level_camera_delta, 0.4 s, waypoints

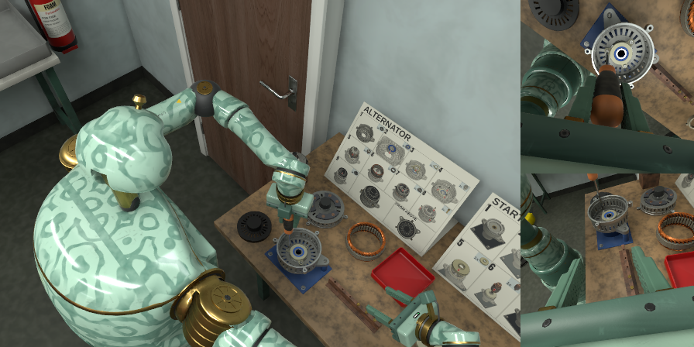R 260 1060 413, -58 48 66, 76 1 66, 60. L 47 1051 637, 0 100 -1, 92 0 -39, 29. Base. Camera 1283, -2 80 60, 100 3 0

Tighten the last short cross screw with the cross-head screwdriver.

R500500500 L500510500500506500471 B500500500
